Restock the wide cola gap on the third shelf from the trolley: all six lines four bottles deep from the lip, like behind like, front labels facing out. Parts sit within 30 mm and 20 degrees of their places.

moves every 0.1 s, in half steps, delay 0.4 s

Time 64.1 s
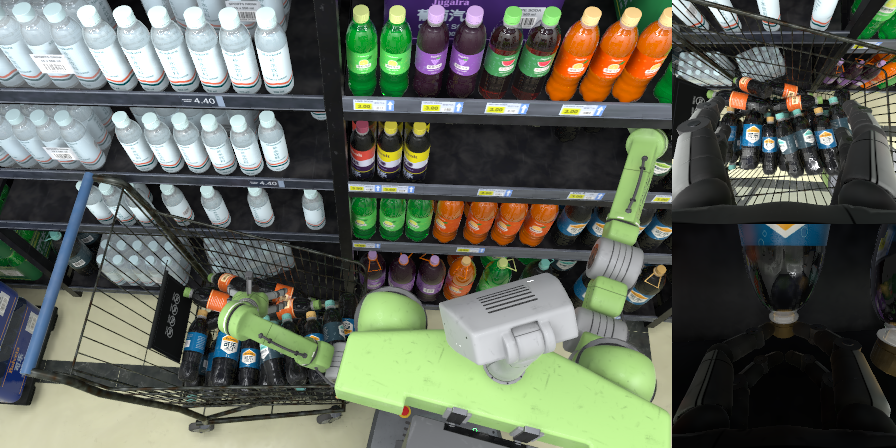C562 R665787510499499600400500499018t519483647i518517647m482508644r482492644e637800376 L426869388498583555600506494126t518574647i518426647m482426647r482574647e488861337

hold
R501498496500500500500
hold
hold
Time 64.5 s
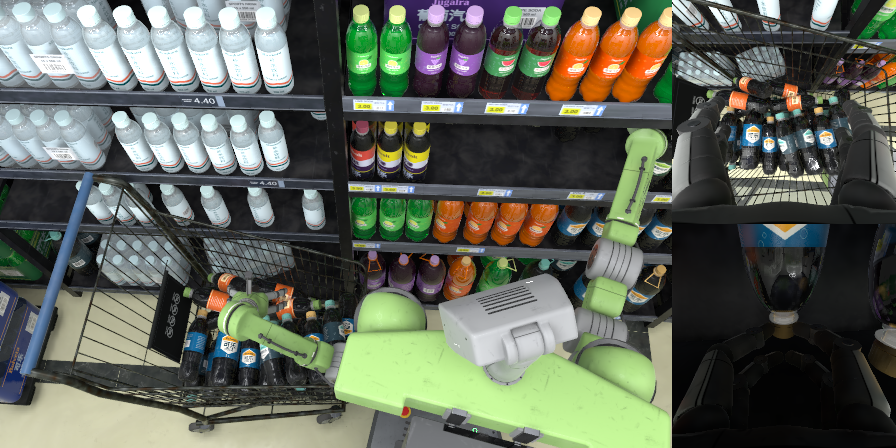C562 R665787510499499600400500499018t518483647i518517647m482508644r482492644e637800377 L426869388498583555600506494126t518574647i518426647m482426647r482574647e488861337

hold
R501496496
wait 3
Ri500490497
R499498496t500504499i500495499
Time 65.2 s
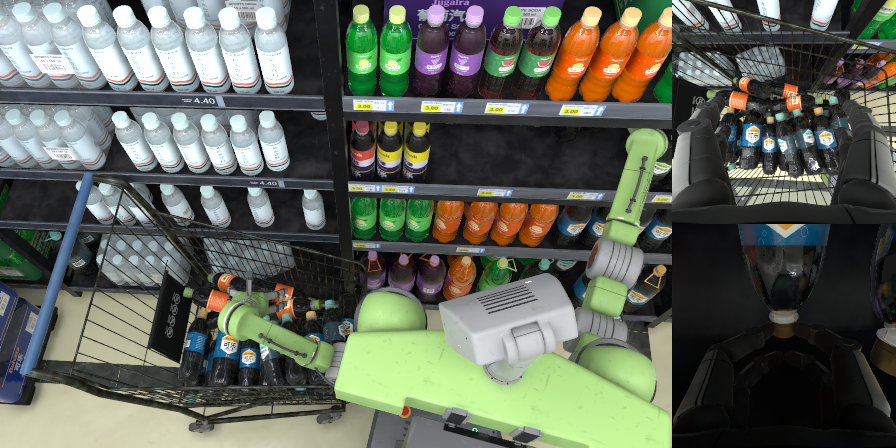C562 R665787510499499600400500499018t519483647i518517647m482508644r482492644e637800376 L426869388498584555600506494126t518574647i518426647m482426647r482574647e488861337

Rt500499500i500501500
Rm500501500r500499500
Rt500499500i500501500m500502500r500498500
Rt500498500i500502500m500503500r500497500
Rt500497499i500503499m500504500r500496500
Rt500492500i500508500m500513502r500487502
Rt500487500i500513500m500519503r500481503
Rt500487500i500514500m500520502r500480502
Ri500509500m500514501r500486501
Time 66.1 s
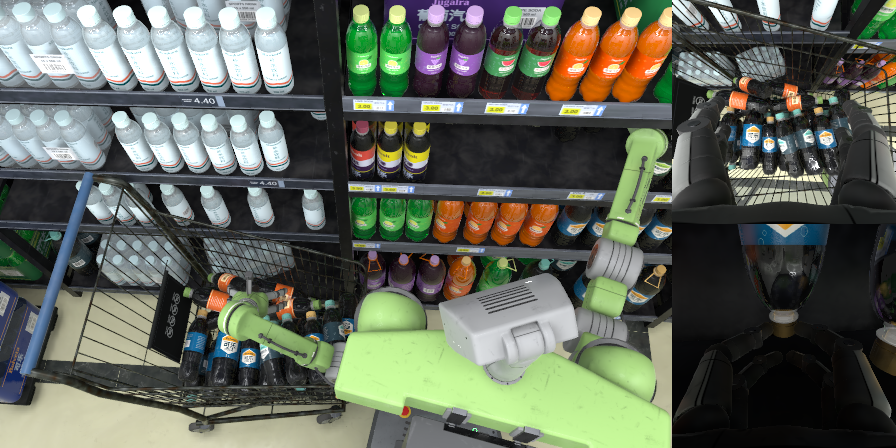C562 R665787510499499600400500499024t519480647i518520647m482511644r482490644e637800376 L426869388498584555600506494126t518574647i518426647m482426647r482574647e488861337

hold
Rr500496500
R502504486
R502510471498498499500m500501500
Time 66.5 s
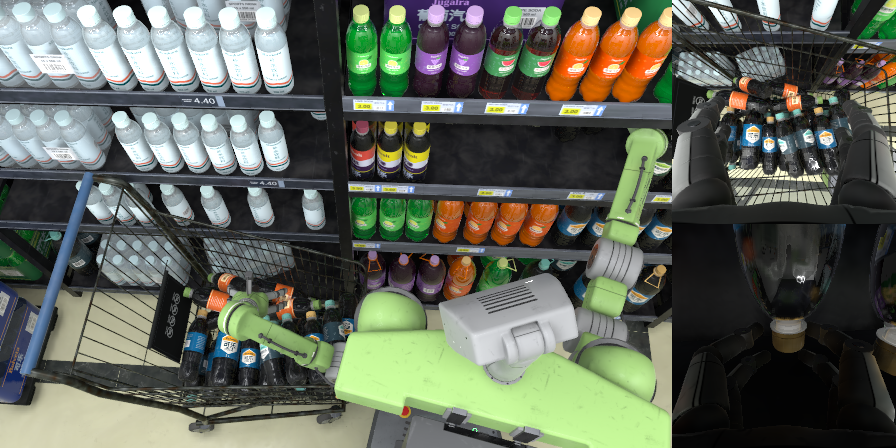C562 R665787510499499600400500499048t519468647i518531647m482528646r482473646e637800376 L426869388498584555600506494126t518574647i518426647m482426647r482574647e488861337

R502510457
R502504449
R500500440
R497498429
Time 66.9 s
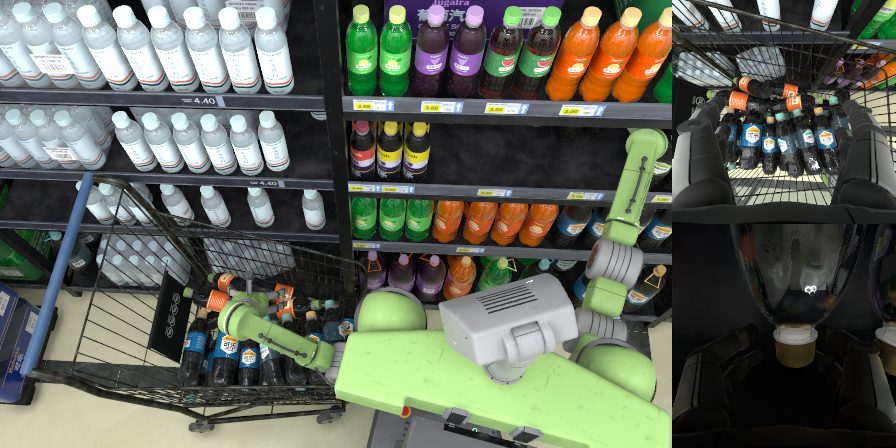C562 R665788508499500600400500499055t519464647i518535647m482535647r482465646e636802375 L426869388498584555600506494126t518574647i518426647m482426647r482574647e488861337

R479496428500498500500
R456496436
R436496461501496498500e466522466
R426498490e465508484
